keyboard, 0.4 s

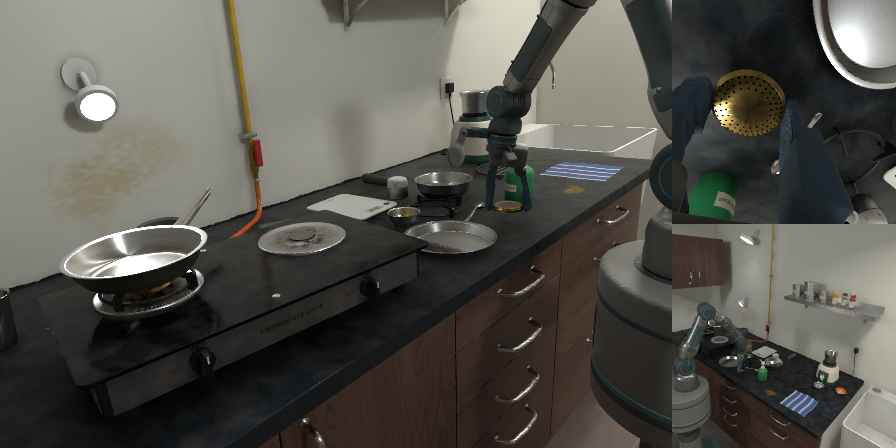R 355 386 1179, -12 99 3, -94 -13 30, 72. Base. Camera 435, -3 32 95, 100 9 0

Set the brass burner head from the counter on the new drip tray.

> a60 r53 s29 e7 l1 x9
